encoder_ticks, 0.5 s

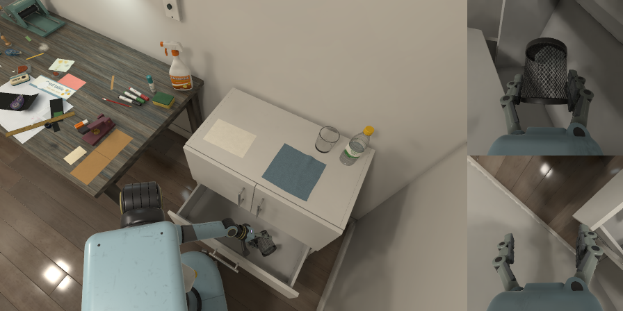R joints 30 0 87 0 -115 0, 492 -241 591, -13 0 -99, 0 100 0, 104. L joints -4 0 84 34 -30 59, 458 174 432, 69 -28 -67, -70 1 -72, 77. Torso joints 260. Camera 251 -71 1746, 12 50 -86, 97 -23 0
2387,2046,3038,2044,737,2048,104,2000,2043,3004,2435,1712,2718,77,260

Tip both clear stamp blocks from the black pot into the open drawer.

2387,2046,3038,2044,737,2048,104,1999,2074,2927,2688,1777,2740,66,260
